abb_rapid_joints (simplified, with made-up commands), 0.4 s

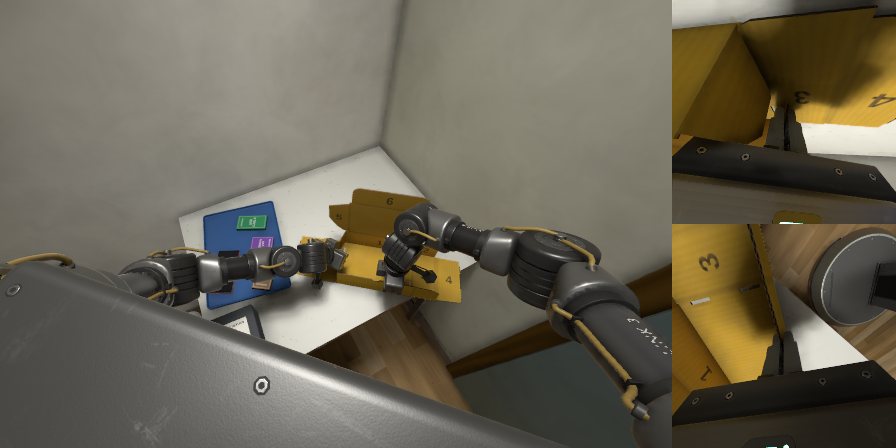R joints 59 1 -100 64 -67 -22 55, 459 -29 54, -1 0 -100, -99 -11 1, 3. L joints 24 25 -66 81 -2 -45 60, 535 150 21, 59 -15 -79, 22 97 -1, 4. Torso joints 922. Base. Head 18 56. Camera 115 22 826, 53 17 -83, 30 -95 0
T_ROB_R: MoveAbsJ [59.5,0.5,-100.5,64.1,-66.9,-22.4,55.3], v10, fine, tool0;
T_ROB_R: g_MoveTo 2.6;
T_ROB_L: MoveAbsJ [24.3,25.3,-66.1,80.9,-2.3,-45.2,60.4], v10, fine, tool0;
T_ROB_L: g_MoveTo 3.7;
Set_torso [922.0];
Set_base [0.0,0.0,0.0];
Set_head [17.7,56.0];

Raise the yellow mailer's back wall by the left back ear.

T_ROB_R: MoveAbsJ [59.5,0.6,-100.5,64.2,-66.5,-22.7,55.1], v10, fine, tool0;
T_ROB_R: g_MoveTo 19.7;
T_ROB_L: MoveAbsJ [24.4,24.7,-67.5,79.1,0.1,-44.3,59.1], v20, fine, tool0;
T_ROB_L: g_MoveTo 0.0;
Set_head [17.5,56.0];
